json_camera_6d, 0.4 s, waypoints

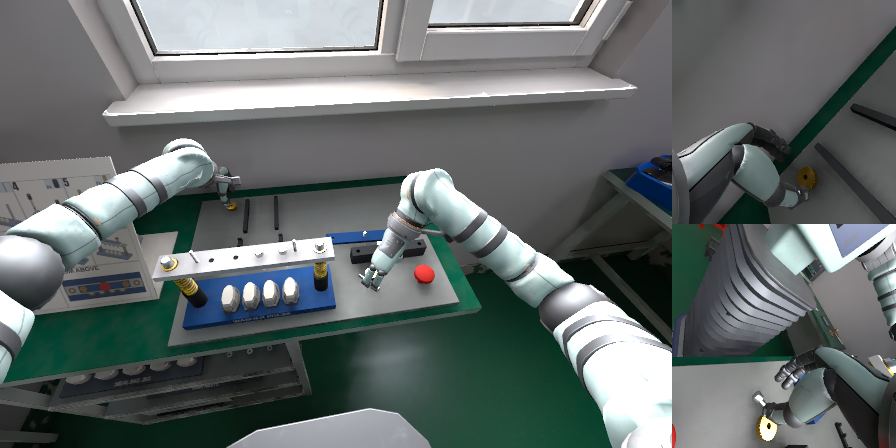R 90 112 551, -7 62 78, -70 53 -48, 28, tips 13 19 104, 20 60 105, 6 59 105. L -289 -76 704, -2 65 76, 13 75 -64, 44, tips 13 -11 105, 20 -67 105, 5 -67 105. Base. Head -9 41. Camera 550, 2 -65 -76
{"right": {"position": [0.090, 0.112, 0.551], "rotation": [0.712, 0.581, -0.394, -0.698, 0.528, -0.483], "gripper": 0.028, "thumb": [0.013, 0.019, 0.104], "index": [0.020, 0.060, 0.105], "middle": [0.006, 0.059, 0.105]}, "left": {"position": [-0.289, -0.076, 0.704], "rotation": [0.991, -0.085, 0.105, 0.133, 0.753, -0.644], "gripper": 0.044, "thumb": [0.013, -0.011, 0.105], "index": [0.020, -0.067, 0.105], "middle": [0.005, -0.067, 0.105]}, "base": [0.000, 0.000, 0.000], "head": [-0.161, 0.715]}

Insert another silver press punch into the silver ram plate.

{"right": {"position": [0.088, 0.126, 0.567], "rotation": [0.710, 0.582, -0.397, -0.701, 0.529, -0.477], "gripper": 0.014, "thumb": [0.013, 0.026, 0.104], "index": [0.020, 0.050, 0.105], "middle": [0.006, 0.052, 0.105]}, "left": {"position": [-0.290, -0.076, 0.704], "rotation": [0.990, -0.079, 0.115, 0.136, 0.748, -0.650], "gripper": 0.044, "thumb": [0.013, -0.010, 0.105], "index": [0.020, -0.068, 0.105], "middle": [0.005, -0.068, 0.105]}, "base": [0.000, 0.000, 0.000], "head": [-0.161, 0.715]}
